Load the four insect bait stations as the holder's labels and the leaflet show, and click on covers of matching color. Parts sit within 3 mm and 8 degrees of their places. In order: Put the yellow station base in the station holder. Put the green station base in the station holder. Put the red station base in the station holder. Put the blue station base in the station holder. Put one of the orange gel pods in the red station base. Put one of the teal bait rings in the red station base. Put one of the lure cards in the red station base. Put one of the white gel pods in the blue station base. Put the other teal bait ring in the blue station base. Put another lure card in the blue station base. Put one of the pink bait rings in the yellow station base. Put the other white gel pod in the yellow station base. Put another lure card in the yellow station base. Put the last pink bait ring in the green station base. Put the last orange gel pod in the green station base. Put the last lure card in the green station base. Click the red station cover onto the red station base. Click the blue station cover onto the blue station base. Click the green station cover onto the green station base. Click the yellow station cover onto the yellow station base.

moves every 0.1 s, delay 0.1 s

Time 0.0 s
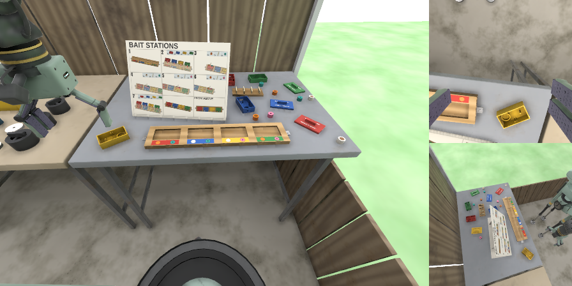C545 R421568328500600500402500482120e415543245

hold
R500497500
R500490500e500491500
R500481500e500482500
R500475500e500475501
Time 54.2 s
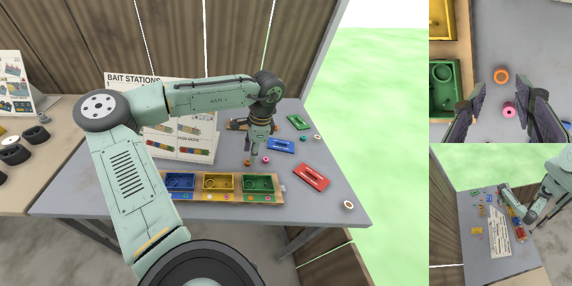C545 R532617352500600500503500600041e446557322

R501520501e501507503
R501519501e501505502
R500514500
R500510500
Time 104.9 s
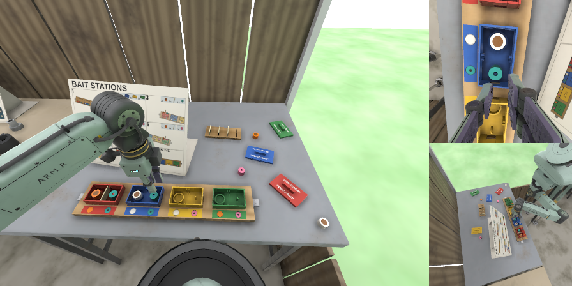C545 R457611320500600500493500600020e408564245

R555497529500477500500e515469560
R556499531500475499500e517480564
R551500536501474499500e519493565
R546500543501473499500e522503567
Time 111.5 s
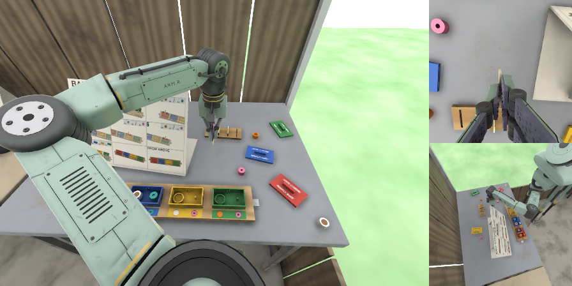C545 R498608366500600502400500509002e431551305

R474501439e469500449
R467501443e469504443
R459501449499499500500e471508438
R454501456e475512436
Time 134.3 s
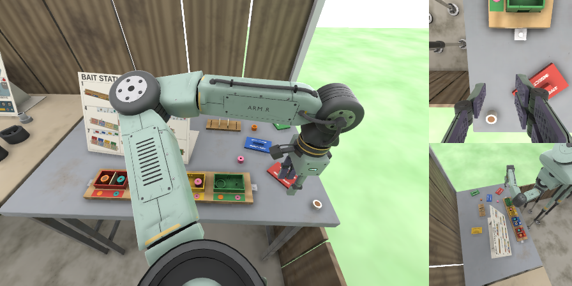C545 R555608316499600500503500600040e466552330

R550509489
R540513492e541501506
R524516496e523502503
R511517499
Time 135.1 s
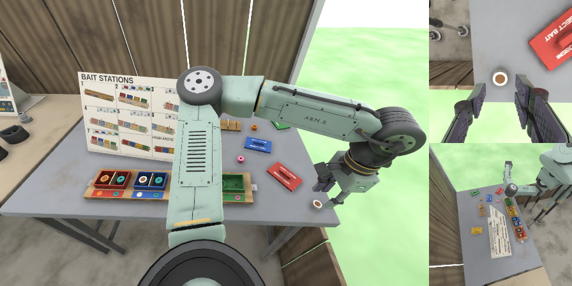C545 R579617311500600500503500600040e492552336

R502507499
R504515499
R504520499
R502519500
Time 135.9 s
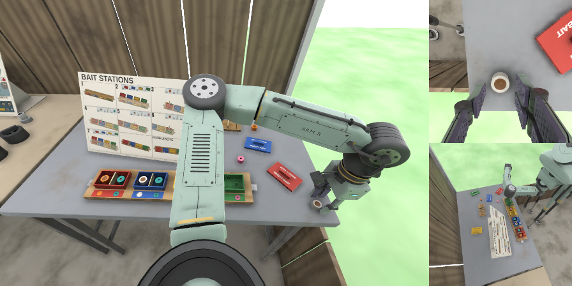C545 R580626311500600500503500600040e494557337

R500500500
R500500500500500500480
hold
hold
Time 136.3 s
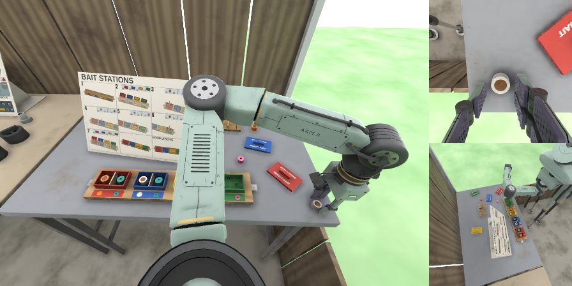C545 R580626311500600500503500600036e494557338

hold
hold
hold
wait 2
R500487500e499490497
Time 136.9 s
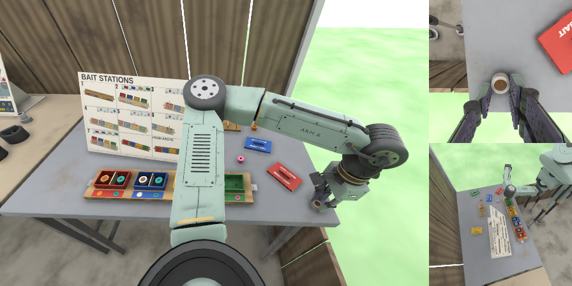C545 R580626311500600500503500600024e494557338

R497474501
R485463503
R470462506
R454470510e448491490
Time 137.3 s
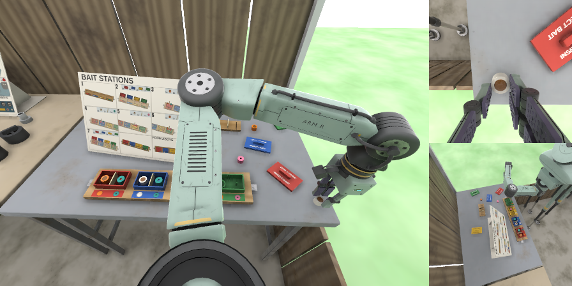C545 R578617311500600500503500600024e491553336

R442482513e438497486
R438493514e434505483
R436498514e433511479
R436501514e434515474
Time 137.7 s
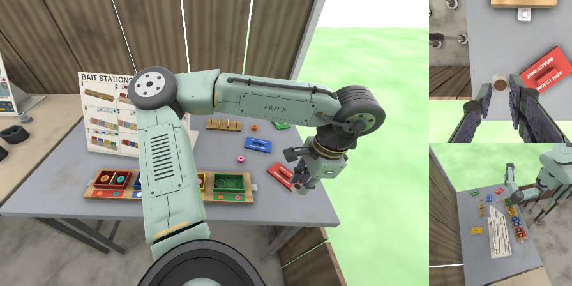C545 R557608316501600500503500600024e467551331

R437501515e438516469
R437501515e441518464
R437501515e444520460
R436501514e447520455
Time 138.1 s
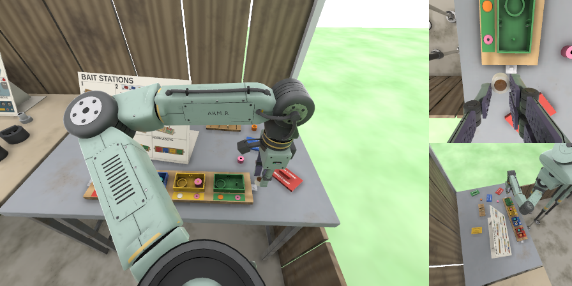C545 R531608322501600500503500600024e441558318

R436501513e453505446
R436501510e458502442
R434501507e463499437
R436502505e470500438
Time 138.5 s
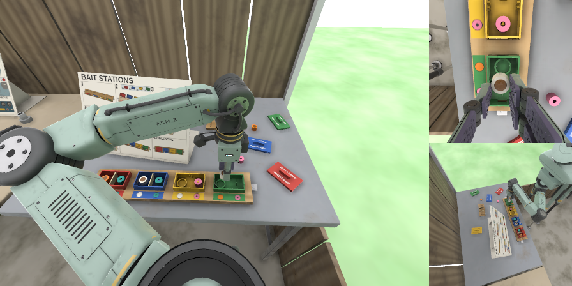C545 R505609327500600500503500600024e421563297

R438504504e476504442
R448507503e484500451
R457511502e489499459
R474515502e494501476
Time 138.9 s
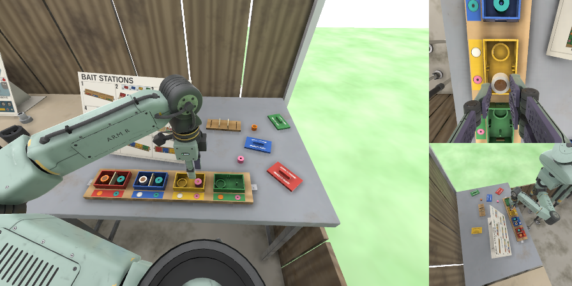C545 R481610329501600500503500600024e411564273

R490517500
R499511501
hold
R500500500
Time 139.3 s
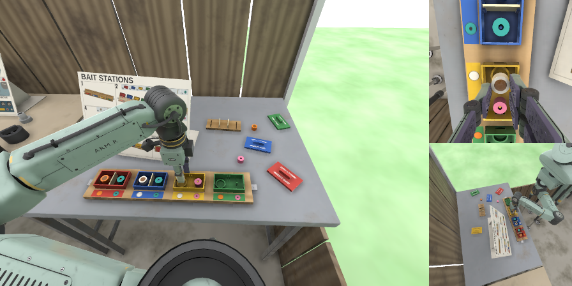C545 R474615329500600500503500600024e409565267

hold
hold
R501502500
R501504500
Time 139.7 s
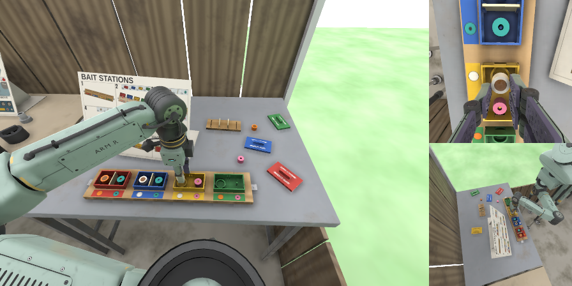C545 R474616329500600500503500600024e409566267

R501505500
R500506500
R500506499
R500506499
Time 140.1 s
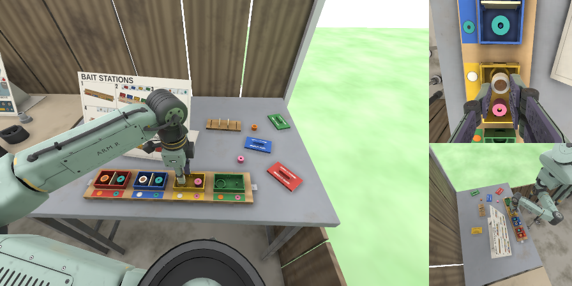C545 R474617329500600500503500600024e409567267

R500506500
R500506500
R500506500
R500504500
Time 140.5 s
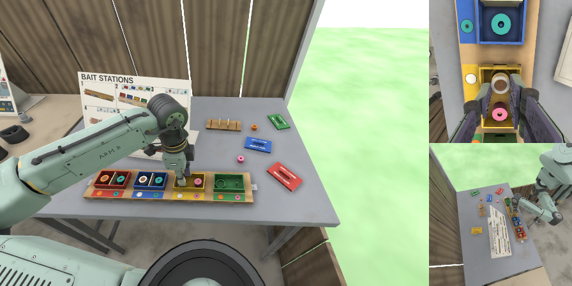C545 R474620329500600500503500600024e409568267

R500503500
hold
R500501500500500500510
R500500500500500500503
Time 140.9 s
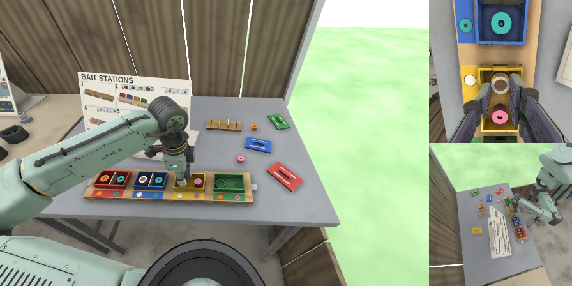C545 R474622329500600500503500600024e408569267

hold
hold
hold
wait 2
R500487500
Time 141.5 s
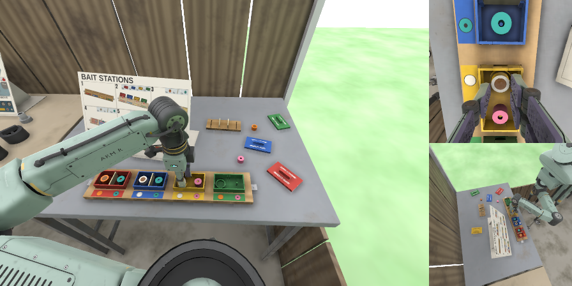C545 R474622329500600500503500600027e408569267

R502474503500498500492e503484503
R513469518500489500493e509474521
R525473535500480500500e518470542
R534482548500473500500e525471555
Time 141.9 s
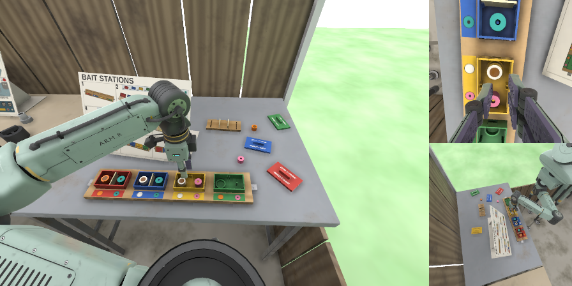C545 R477612334500600500493500600020e410563270

R536491552500470500500e530476556
R535497555500469500500e533481554
R532499558501467500500e535486550
R528500560501466500500e537490547
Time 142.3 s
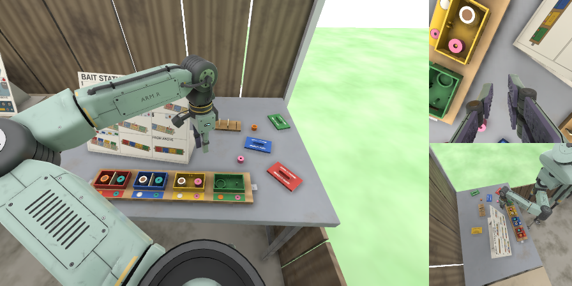C545 R491608355500600499453501588020e422553293

R526500563501465500500e539497546
R522501563501466500500e538511545
R519502563501467500500
R513504565501468500500
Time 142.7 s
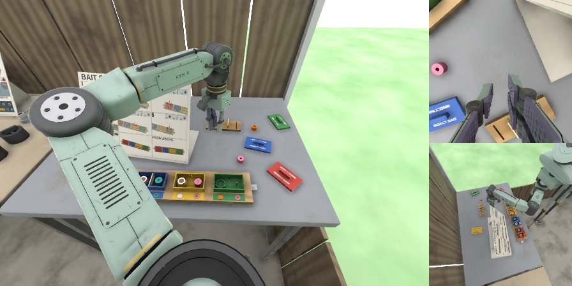C545 R502608380500600499417501556020e438552313

R508506564502470500500
R504511556502475500500e539510527
R503515545502480500500e534509522
R501518528502487501500
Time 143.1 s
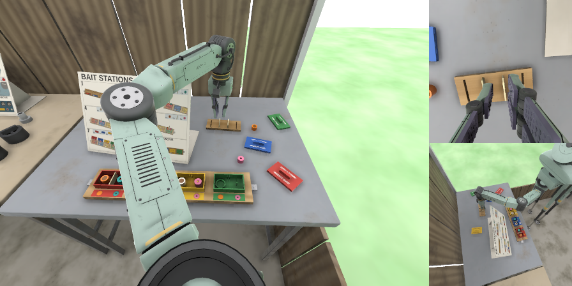C545 R505611404501600499402501520020e456557327

R500519513501493501500
R498513504
hold
R499501500501500500500
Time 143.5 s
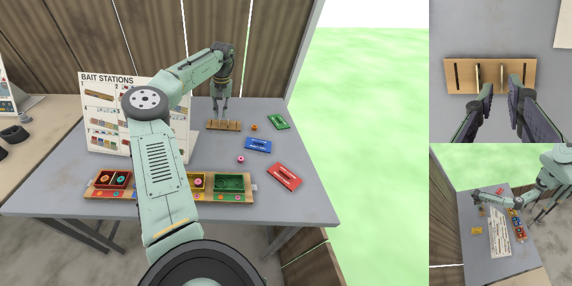C545 R506616410500600499401500511020e462561331

hold
hold
Re501492498
Re504483497
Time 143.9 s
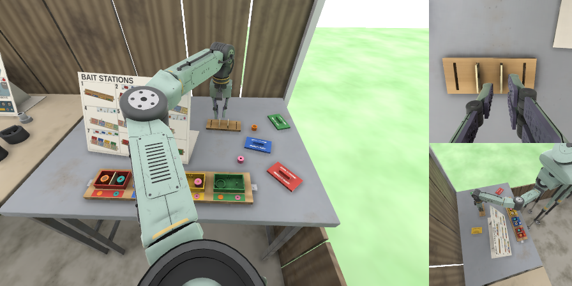C545 R506617410500600500401500511020e461561331

Re506479496
Re507480496
Re506485497
hold
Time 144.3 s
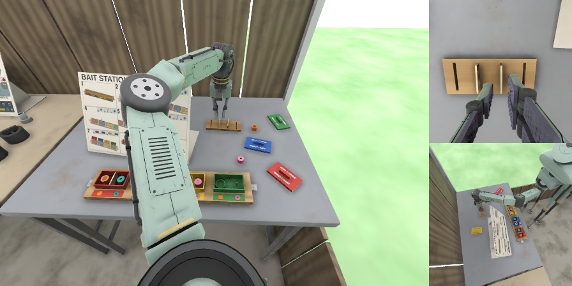C545 R505617410500600500401500511020e464553330

hold
hold
R499511499
R499521498
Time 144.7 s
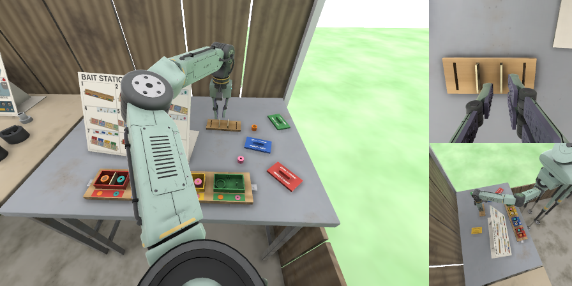C545 R505617410500600500401500511020e464552329

R499523498e495507500
R500516499e498503500
R500508500
R500504500
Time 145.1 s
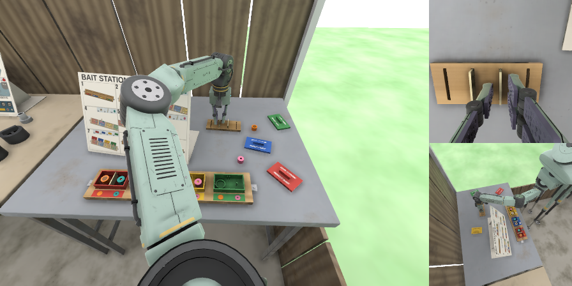C545 R505625409500600500401500511020e463554330

R500501500
R500500500500500500480
hold
hold
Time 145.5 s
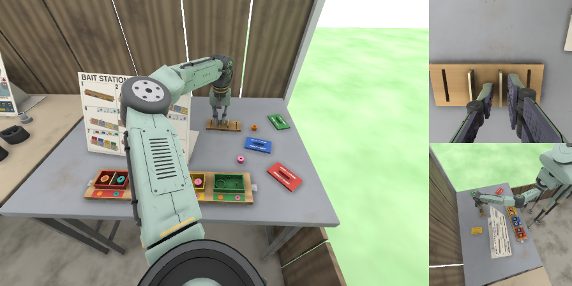C545 R505625409500600500401500511017e463555330

hold
hold
hold
hold
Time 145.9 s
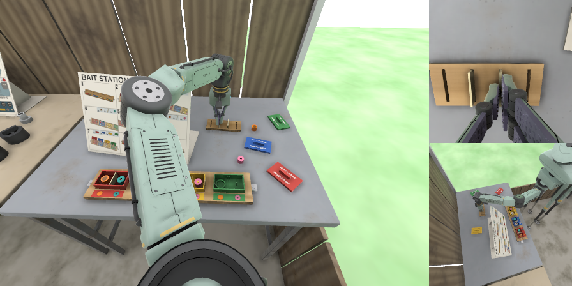C545 R505625409500600500401500511003e463555330

hold
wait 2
R500487500
R500474497
R497463482500499500500e484486487
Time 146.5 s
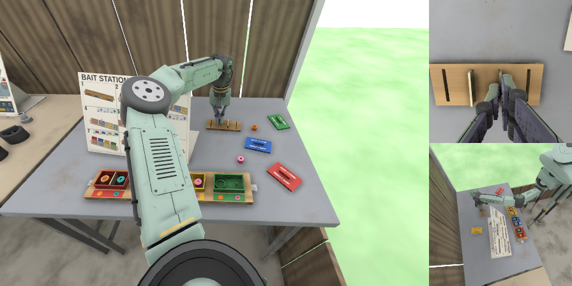C545 R505624409500600500401500511002e463554330

R495464465e467492480
R491473450500499500500e454500474
R489485440499498500500e449509470
R488494435e451507466
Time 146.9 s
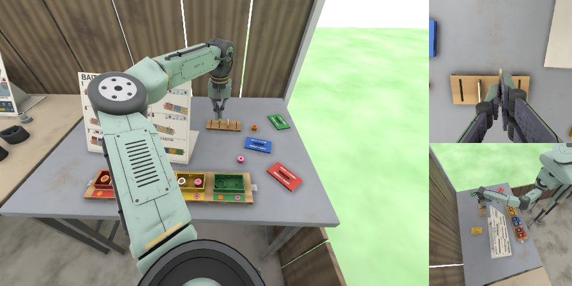C545 R504611400500600501400500510002e452550322

R487498435498498499500e458499463
R484500436498498499500e462496460
R480501435e460509459
R476501437499498500500e461515457
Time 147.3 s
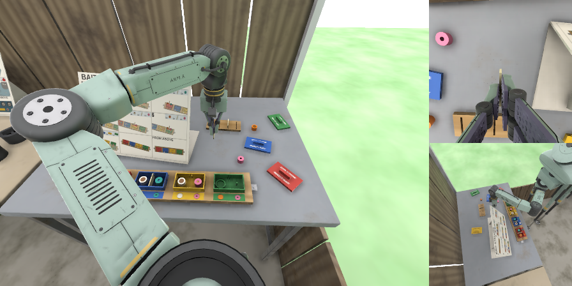C545 R498608371500600501400500507002e433550307

R473502439e465511452
R471503440498498500500e469506447
R471505443e473506445
R475508451498499500500
